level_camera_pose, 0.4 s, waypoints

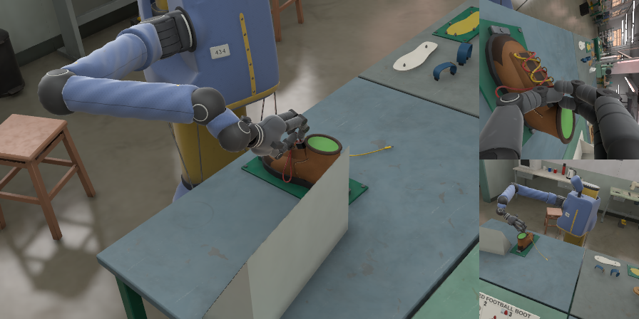R 66 955 1389, 58 49 65, 52 -84 16, 0, tips 0 -5 159, 15 1 158, -15 10 161. Base. Camera 1911, -5 59 80, 100 9 0
R516739597558549565552416516000t500500500i500500500m500500500 B500500500

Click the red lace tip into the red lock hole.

R517741597556544570553416511000t500516487i500489493m500481489
